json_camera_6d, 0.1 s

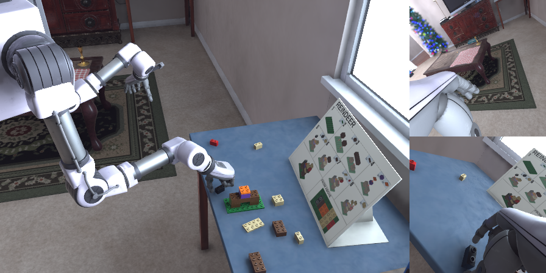R 56 173 1281, 4 79 61, 89 -30 33, 31, tips 15 12 125, 23 73 126, 5 44 75, -11 40 66, -27 38 60. L -273 -189 1621, 11 75 65, 65 44 -62, 96, tips 15 12 123, 26 -105 124, 5 -106 125, -16 -106 122, -40 -102 103. Base. Camera 1664, -2 -81 -59
{"right": {"position": [0.056, 0.173, 1.281], "rotation": [-0.445, -0.529, 0.723, 0.895, -0.299, 0.332], "gripper": 0.031, "thumb": [0.015, 0.012, 0.125], "index": [0.023, 0.073, 0.126], "middle": [0.005, 0.044, 0.075], "ring": [-0.011, 0.040, 0.066], "little": [-0.027, 0.038, 0.060]}, "left": {"position": [-0.273, -0.189, 1.621], "rotation": [0.753, -0.490, 0.438, 0.648, 0.441, -0.621], "gripper": 0.096, "thumb": [0.015, 0.012, 0.123], "index": [0.026, -0.105, 0.124], "middle": [0.005, -0.106, 0.125], "ring": [-0.016, -0.106, 0.122], "little": [-0.040, -0.102, 0.103]}, "base": [0.000, 0.000, 0.000]}

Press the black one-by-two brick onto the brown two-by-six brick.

{"right": {"position": [0.056, 0.177, 1.284], "rotation": [-0.445, -0.529, 0.722, 0.895, -0.300, 0.331], "gripper": 0.026, "thumb": [0.015, 0.016, 0.125], "index": [0.023, 0.068, 0.126], "middle": [0.005, 0.043, 0.074], "ring": [-0.011, 0.040, 0.066], "little": [-0.027, 0.038, 0.059]}, "left": {"position": [-0.273, -0.189, 1.621], "rotation": [0.753, -0.491, 0.438, 0.648, 0.441, -0.621], "gripper": 0.096, "thumb": [0.015, 0.012, 0.123], "index": [0.026, -0.105, 0.124], "middle": [0.005, -0.106, 0.125], "ring": [-0.016, -0.106, 0.122], "little": [-0.040, -0.102, 0.103]}, "base": [0.000, 0.000, 0.000]}
